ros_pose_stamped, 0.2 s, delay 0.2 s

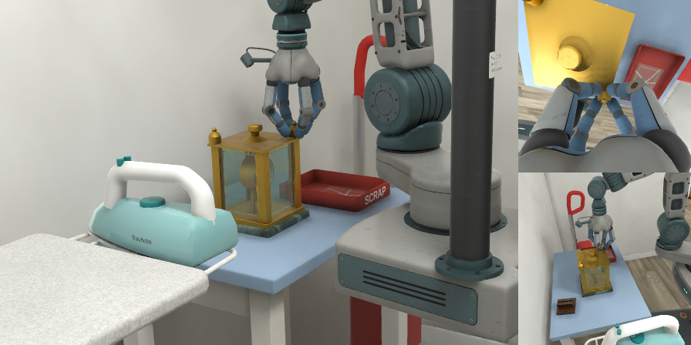R 503 -130 189, 0 0 -100, -39 -92 0, 19, tips 0 -19 157, 18 0 157, 0 19 156, -19 0 157. Base. Camera -613 1124 560, 67 -69 -26, -72 -69 -4
pose: {position: {x: 0.5029, y: -0.1303, z: 0.1893}, orientation: {x: -0.980, y: 0.199, z: 0.000, w: 0.001}}
gripper: {position: 0.0186}
thumb: {thumb_x: 0.0000, thumb_y: -0.0191, thumb_z: 0.1568}
index: {index_x: 0.0182, index_y: 0.0000, index_z: 0.1570}
middle: {middle_x: 0.0000, middle_y: 0.0185, middle_z: 0.1564}
ring: {ring_x: -0.0190, ring_y: 0.0000, ring_z: 0.1574}
base: {forward: 0.0000, left: 0.0000, turn_left: 0.000}

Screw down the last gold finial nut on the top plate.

pose: {position: {x: 0.5014, y: -0.1296, z: 0.2116}, orientation: {x: -0.981, y: 0.195, z: 0.001, w: 0.001}}
gripper: {position: 0.0268}
thumb: {thumb_x: 0.0000, thumb_y: -0.0243, thumb_z: 0.1569}
index: {index_x: 0.0238, index_y: 0.0000, index_z: 0.1571}
middle: {middle_x: 0.0000, middle_y: 0.0235, middle_z: 0.1562}
ring: {ring_x: -0.0247, ring_y: 0.0000, ring_z: 0.1572}
